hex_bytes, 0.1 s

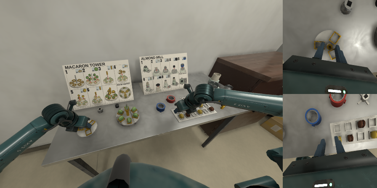R 219 425 365, -12 92 37, 95 0 31, 30. L -313 474 295, 2 94 35, 100 0 -4, 34. Base. Camera 503, 0 63 77, 100 0 0

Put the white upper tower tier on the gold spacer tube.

7F38588037E3802821B97800800800800800800B05800800800
